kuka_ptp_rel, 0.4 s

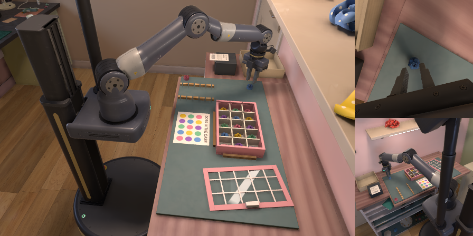R joints -27 68 34 0 79 -18, 641 291 63, 0 -1 -100, 70 -71 1, 27. Torso joints 500. Base. Camera 391 -793 734, -8 75 -66, 99 10 0

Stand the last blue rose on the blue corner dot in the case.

PTP_REL {A1 0.00, A2 0.86, A3 0.21, A4 -0.07, A5 -0.95, A6 -0.08}
GRIP(38.3)
